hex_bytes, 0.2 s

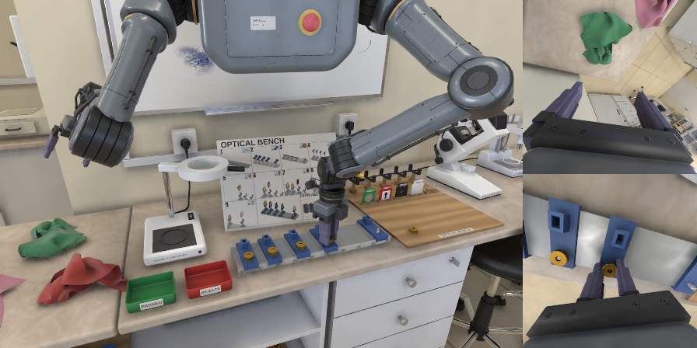R 181 512 753, 0 100 0, 74 0 67, 26. L -583 305 883, -56 82 -8, -65 -50 -58, 94. Base. Camera 562, -1 39 92, 100 2 0

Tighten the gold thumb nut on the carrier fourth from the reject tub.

8008018008128069DB911800800800800800800000800800800
